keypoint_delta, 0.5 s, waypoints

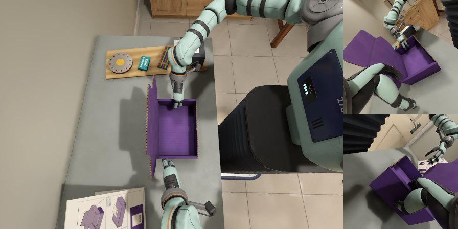R 26 671 294, -8 100 -1, -4 -2 -100, 3, tips 12 34 102, 19 49 103, 3 51 103. L 3 580 -4, 0 100 0, 31 0 -95, 60, tips 13 -3 105, 18 -75 105, 4 -76 105. Base. Camera 1533, 0 94 33, 100 0 0

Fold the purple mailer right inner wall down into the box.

R500526490500497524500501533t506526486i498482490m501489494 L499500500502501496499501504t500500500i500500500m500500500 B500500500
